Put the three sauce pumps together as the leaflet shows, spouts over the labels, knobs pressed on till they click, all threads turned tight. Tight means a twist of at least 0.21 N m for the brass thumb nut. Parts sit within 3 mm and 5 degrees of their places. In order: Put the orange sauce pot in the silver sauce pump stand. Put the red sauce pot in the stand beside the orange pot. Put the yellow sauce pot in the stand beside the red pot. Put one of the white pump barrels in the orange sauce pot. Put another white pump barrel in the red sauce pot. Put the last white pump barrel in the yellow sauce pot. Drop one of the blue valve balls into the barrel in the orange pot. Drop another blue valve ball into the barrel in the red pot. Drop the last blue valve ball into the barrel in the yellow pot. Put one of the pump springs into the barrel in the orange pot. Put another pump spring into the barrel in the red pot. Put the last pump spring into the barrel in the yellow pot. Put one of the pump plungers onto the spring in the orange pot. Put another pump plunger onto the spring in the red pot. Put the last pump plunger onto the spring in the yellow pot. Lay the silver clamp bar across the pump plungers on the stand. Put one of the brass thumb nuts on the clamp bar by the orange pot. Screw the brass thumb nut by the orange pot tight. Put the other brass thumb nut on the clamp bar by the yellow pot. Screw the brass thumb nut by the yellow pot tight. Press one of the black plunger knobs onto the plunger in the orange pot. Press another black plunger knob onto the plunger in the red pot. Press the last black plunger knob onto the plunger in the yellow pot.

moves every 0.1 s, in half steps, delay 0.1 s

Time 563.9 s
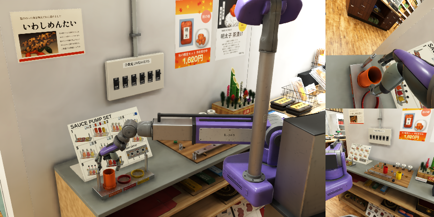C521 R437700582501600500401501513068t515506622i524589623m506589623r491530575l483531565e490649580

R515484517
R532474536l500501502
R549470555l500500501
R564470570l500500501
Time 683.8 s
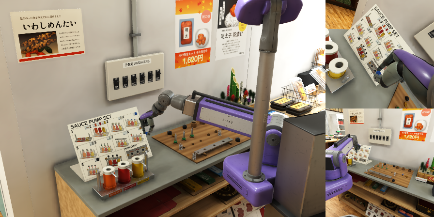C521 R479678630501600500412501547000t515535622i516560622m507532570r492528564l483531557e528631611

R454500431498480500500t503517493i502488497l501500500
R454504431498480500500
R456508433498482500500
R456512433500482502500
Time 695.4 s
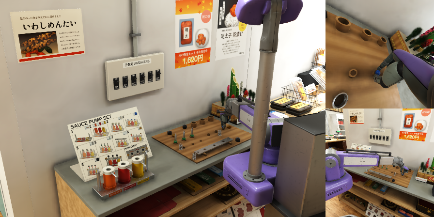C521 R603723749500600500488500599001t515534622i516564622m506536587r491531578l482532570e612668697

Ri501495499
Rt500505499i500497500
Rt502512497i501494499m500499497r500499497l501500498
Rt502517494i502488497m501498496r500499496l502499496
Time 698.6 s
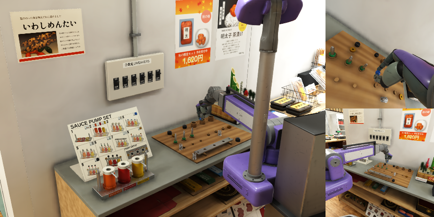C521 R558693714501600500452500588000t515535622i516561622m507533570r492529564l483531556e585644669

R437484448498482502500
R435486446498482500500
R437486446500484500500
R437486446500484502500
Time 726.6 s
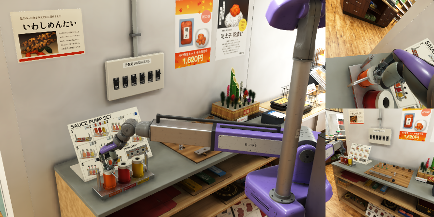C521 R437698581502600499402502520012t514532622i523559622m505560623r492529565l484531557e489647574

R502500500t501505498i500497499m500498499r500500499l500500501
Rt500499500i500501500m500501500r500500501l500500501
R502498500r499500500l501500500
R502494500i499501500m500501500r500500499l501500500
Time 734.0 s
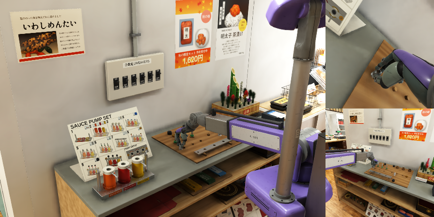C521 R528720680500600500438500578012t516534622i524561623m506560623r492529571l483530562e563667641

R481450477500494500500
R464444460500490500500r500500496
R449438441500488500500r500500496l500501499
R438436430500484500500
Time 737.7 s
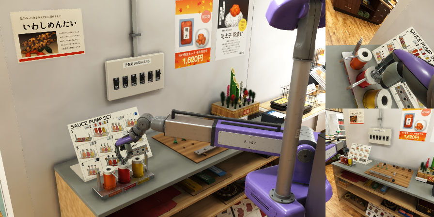C521 R453695594499600500404499528012t514534622i523562623m505561623r492528565l483531557e506645582

R502510500
R502508500
R502506500
hold
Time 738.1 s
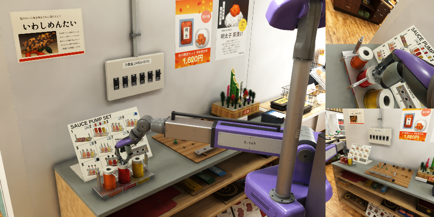C521 R453697594499600500404499528012t514534622i523562623m505561623r492528565l483531557e506647582

hold
hold
R502500500t500513495i499492498m500492496
Rt500503499i500498499m500498499r500500499l501500500
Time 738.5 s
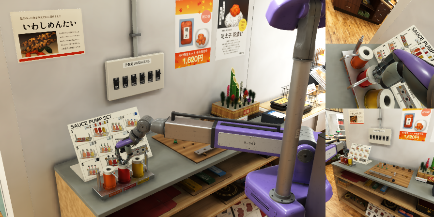C521 R453697594499600500404499528012t514534622i523562623m505561623r492528565l483531557e506647582

Rt500499500i500501500m500501500r500500501l500500501
R502496500r499500500l500500501
R502492500i500501500m500501500r500500499l500500501
R502486500t500499500i500501500m500501500r500500499l500500499
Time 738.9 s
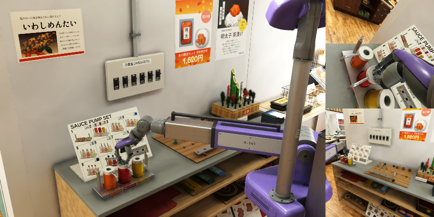C521 R453698594499600500404499528015t514532622i524563623m505562623r492528565l483531557e506648582

R502478498t500497500i500504500m500504500
R502474498t500491500i500509500m500509500r500500503l500499504
R502482500t501491500i500509500m501509500r499501507l500500505
R502492500i500506500r499501505l500501509
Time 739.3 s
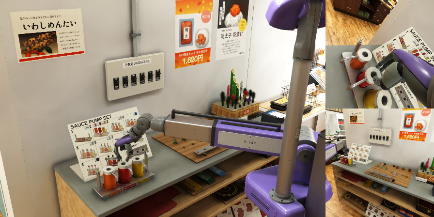C521 R453694594499600500404499528027t514527622i524569623m505569623r492528566l483530558e506645582

Ri500501500r499502509l500501506
Rl500500506
Rr500502505l500500505
R508494506l500501505
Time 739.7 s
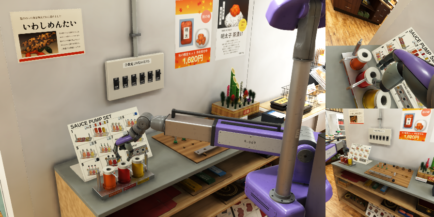C521 R453694594499600500404499528035t515522622i524572623m506573623r491530576l482531566e506644582

R519486515500504500500r500501501
R536480532500508500500
R555478549500512500500
R572480566500514500500l500501501
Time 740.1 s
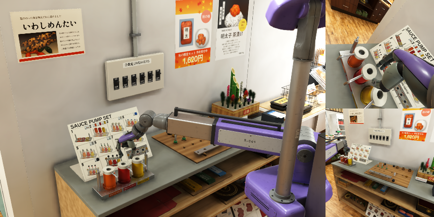C521 R458691598499600500405499532035t515522622i524572623m506573623r491532578l482532570e509643584

R582482575500516500500
R585486579500518498500
R585488579500518498500
R585488579500518498500
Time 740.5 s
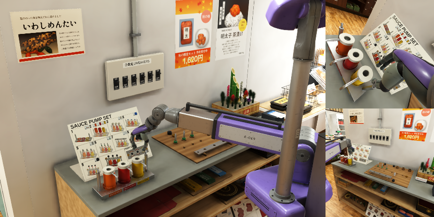C521 R473688613499600500409500542035t515522622i524572623m506573623r491532578l482532570e522640593

R587488581500518500500
R589490583500520500500
R587492581502518500500
R587494581502518498500
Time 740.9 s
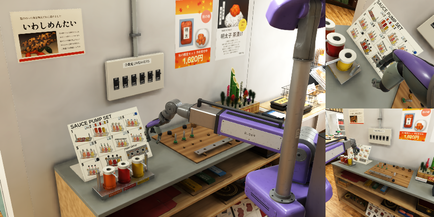C521 R490687629499600499415499553035t515522622i524572623m506573623r491532578l482532570e536639603

R587498581502518498500
R587502579500518498500
R587508581500520498500
R587508581500520500500
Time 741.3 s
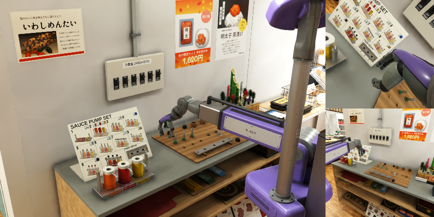C521 R507687645499600500422500563035t515522622i524572623m506573623r491532578l482532570e549638613

R585508579502518500500
R587506579502518498500
R589506579502518498500
R587506579500518500500
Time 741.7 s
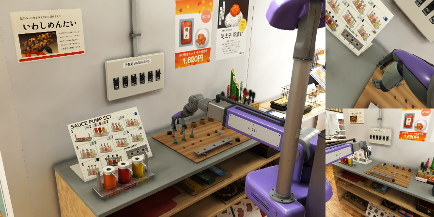C521 R522688659499600500430500571035t515522622i524572623m506573623r491532578l482532570e562640623

R587506581500518500500
R587504581500520498500
R587502579502520498500
R587506579502518498500
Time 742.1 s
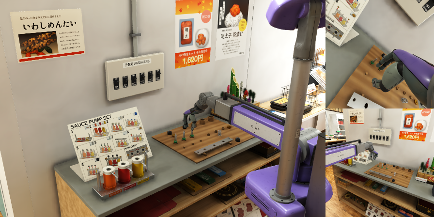C521 R541690677500600499441500581035t515522622i524572623m506573623r491532578l482532570e574641635

R587510579502518500500
R587516579500518500500
R587518579500518500500
R585522579502518498500
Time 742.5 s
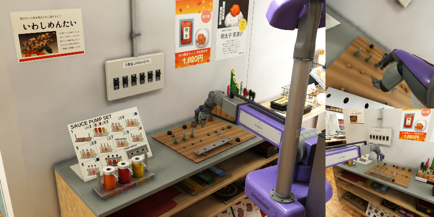C521 R558693693499600499451500587035t515522622i524572623m506573623r491532578l482532570e585643646

R585524579502518498500
R586526577502518498500
R586526577500518500500
R584526577500518500500
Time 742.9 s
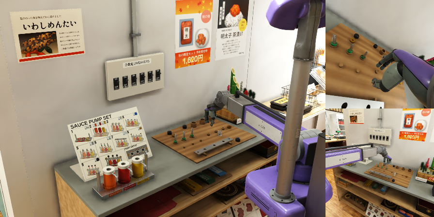C521 R574698708500600500462500592035t515522622i524572623m506573623r491532578l482532570e596647659

R582528575500518500500
R572528566502516498500
R559526554502514498500
R540526536
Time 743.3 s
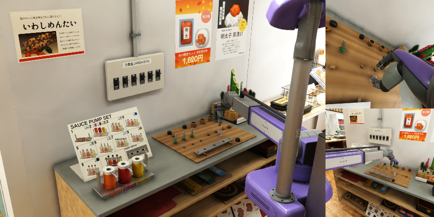C521 R589704722500600500472500596035t515522622i524572623m506573623r491532578l482532570e606652671

R523528517502504500500
R508524504502502500500
hold
hold
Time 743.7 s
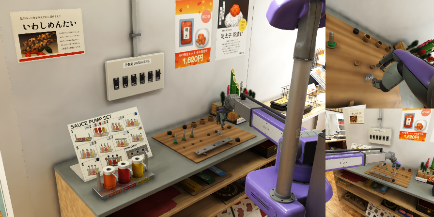C521 R593708726500600500475500597035t515522622i524572623m506573623r491532578l482532570e610657676

hold
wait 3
R500498496
hold
hold
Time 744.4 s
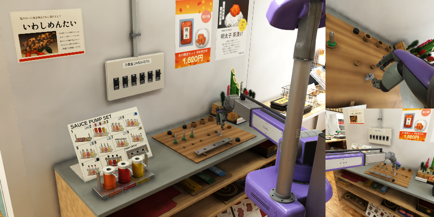C521 R593709726500600500476500597035t515522622i524572623m506573623r491532578l482532570e609657675

hold
R502512498
R502528498
R500540498
R500542498
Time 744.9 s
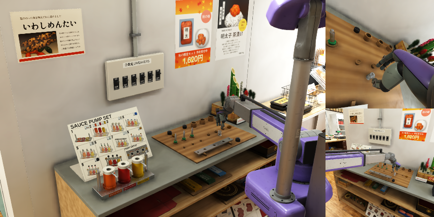C521 R593712726500600500475500597035t515522622i524572623m506573623r491532578l482532570e609659675

R500538498
R502530498
R500516498
R500506498
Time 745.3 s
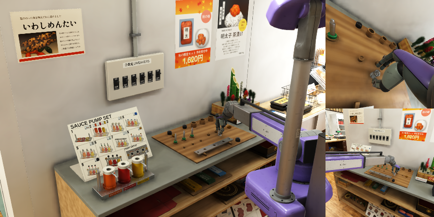C521 R593719726500600500475500597035t515522622i524572623m506573623r491532578l482532570e609666675

hold
hold
Rt500502500m500498500
Rt500505500i500497500m500494500
hold
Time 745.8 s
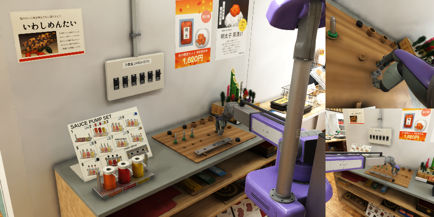C521 R593720726500600500476500597034t515523622i524572623m506572623r491532578l482532570e609667675

Rt500504500i500497500m500494500
Rt500504500i500496500m500494500
Rt500504500m500494500
Rt500504500i500496500m500494500
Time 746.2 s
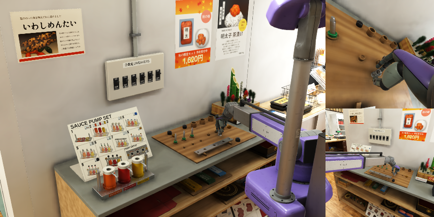C521 R593720726500600500476500597024t515528622i524568623m506565623r491532578l482532570e609667675

Rt500504500i500496500m500494500
Rt500499500i500496500m500499499
Ri500496500m500500499
Ri500496500
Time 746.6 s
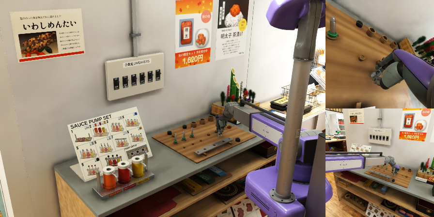C521 R593720726500600500476500597017t515529622i524563623m506561624r491532578l482532570e609667675

Ri500496499
Ri500495499
Ri500499500
Rt500508498m500497499r500499499l501500500
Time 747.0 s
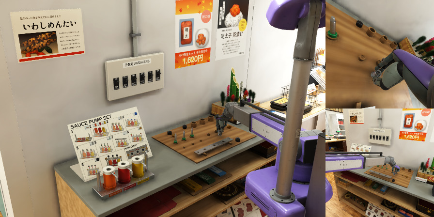C521 R593720726500600500476500597017t515528622i524559622m506561623r491532578l482532570e609667675

Rt501513496i499498499m500495498r500499496l501499496
Rt501511497i499496499l502499496
Rt501510497i499493498m500494497r500499496l502499496
Rt501512496i498492498m500492497r500499496l502500496
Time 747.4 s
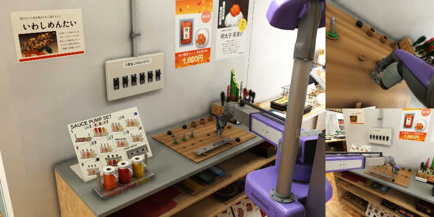C521 R593720726500600500476500597014t515532621i524560622m506561623r492531575l483531567e609667675

Rt501513496r500499496l501499496
Rt501514495m499492497r500499496l501499496
Rt501515495i499492498r500499496l501499496
R500490498r500499496
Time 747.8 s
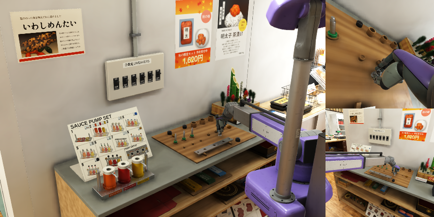C521 R593720726500600500476500597013t515531621i523559622m506560622r492530571l484530562e609667675

R498474496t502516494m500492496r500499496l500500498
R487458485500496500500r500499496l500501498
R472448470500492500500t502517494i498492498r500500496
R455442453500488500500r500500496l500501499
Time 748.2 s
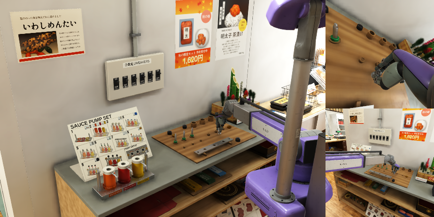C521 R591715724500600500474500597012t515531621i524558622m506560622r492528567l483530558e609664674

R440436438500486500500m499491496
R430434430500484500500t503519493i499491497r500500497
R426436428498482500500t503520492i499490497m500490496
R424440425498482500500
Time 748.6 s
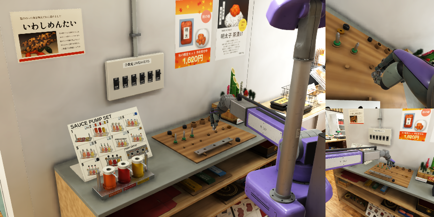C521 R579703712500600501465499594012t515532621i524559622m505560622r492529565l483531557e601654665

R420444423498480502500
R418454421500482502500
R416462421500482502500
R417472419500482500500
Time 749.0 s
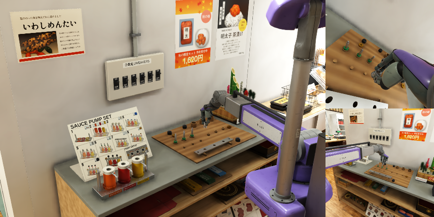C521 R563693697500600501453500589012t515532621i524559622m507560623r492529564l483531557e591645653

R415478417498480500500
R413480417498480502500
R413480417498480502500
R415480415498482502500
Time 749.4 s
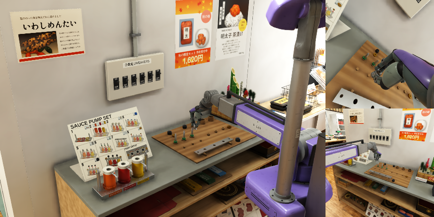C521 R546689681500600500442500582012t515532621i524559622m507560623r492529564l483531557e580641641

R417478417500482502500
R415474417500480502500
R415472417500480500500
R415470419498480500500
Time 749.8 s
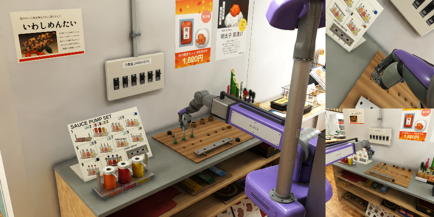C521 R529685665500600501432500574012t515532621i524559622m507560623r492529564l483531557e568638629

R417466419498482502500
R416468421498482502500t503519493m499489495
R417478419500482502500
R417488417500480502500
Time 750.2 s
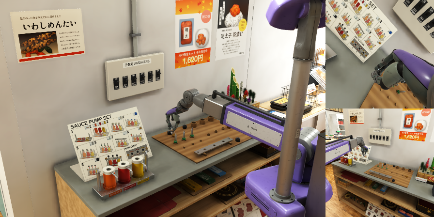C521 R512679649501600500424500565012t515532621i524559622m507560623r492529564l483531557e555633618

R417498415500480502500
R417504417498480500500
R417510417498482500500
R417514415498482502500
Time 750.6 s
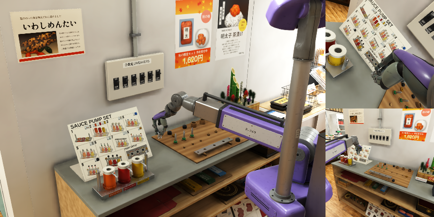C521 R494679632501600500416500554012t515532621i524559622m507560622r492529564l483531557e542632607

R419518415500482502500
R419522417500482502500
R420524421500482502500
R434524432498484502500
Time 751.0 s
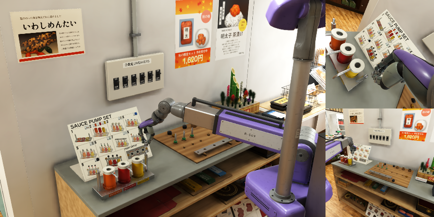C521 R480683618501600501411500545012t515532621i524559622m507560622r492529564l483531557e529635597

R449524445498488502500
R470526466500492502500
R487530485
R498526496
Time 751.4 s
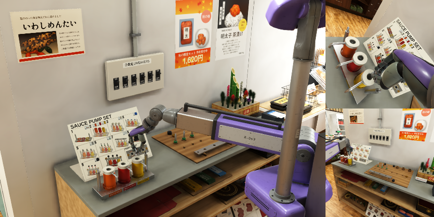C521 R469688607500600500407500537012t515532621i524559622m507560622r492529564l483531557e519639590

R502514500
hold
hold
hold
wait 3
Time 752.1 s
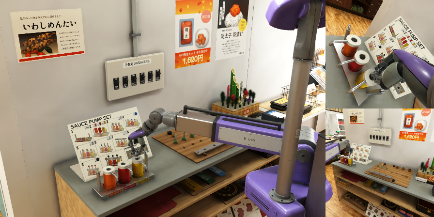C521 R468692606500600500407500536012t515532621i524559622m507560622r492529564l483531557e519643590

hold
R504500502
R506504502t504518493i497489496
R506506502
R506508500
R504510500
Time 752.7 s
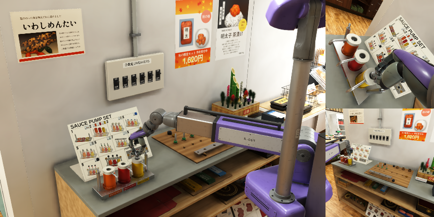C521 R469693606500600500407500536012t517532621i524559622m506559622r492529564l483531557e520643590

R502510500
R502510500t501519493
R502510500
R502510500
